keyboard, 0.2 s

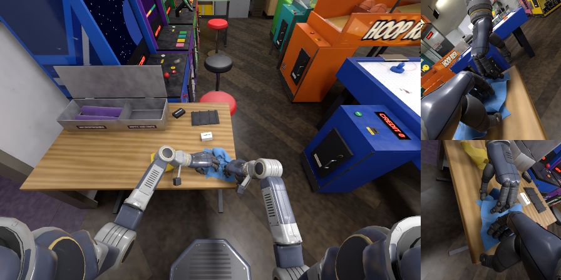R 102 679 306, 3 100 -4, -70 5 71, 40, tips 15 19 124, 21 74 125, 4 74 125, -12 75 122, -28 76 109. L -1 684 347, 34 94 6, -92 34 -17, 39, tips 15 -20 124, 21 -74 126, 4 -74 125, -13 -73 121, -27 -76 109. Base. Head 0 52. Camera 709, 0 79 61, 100 0 0

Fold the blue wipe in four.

R> d4 s1 e2 L> d1 s4 x10 thumb 0 2 0 index 0 1 0 middle 0 1 0 ring 0 -3 0 little 0 -3 0
